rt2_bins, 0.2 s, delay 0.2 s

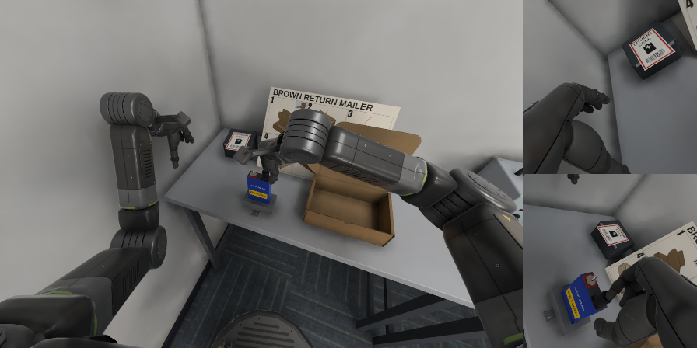R 439 33 180, 3 2 -100, 90 44 4, 16, tips 15 24 124, 15 67 124, 7 43 74, -10 40 66, -21 39 60. L 518 306 166, 0 0 -100, -100 0 0, 96, tips 15 12 123, 21 -106 124, 4 -106 125, -13 -107 122, -28 -104 102. Base. Camera 77 10 563, 68 8 -73, 11 -99 0

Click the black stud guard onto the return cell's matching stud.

0 128 128 130 128 128 128 199 127 126 128 128 130 129 128 128 128 128 128 128 128 128 128 128 128 128 128 128 128 0 128 128 128 128 128 128 128 128 128 128 128 128 128 128 128 128 128 128
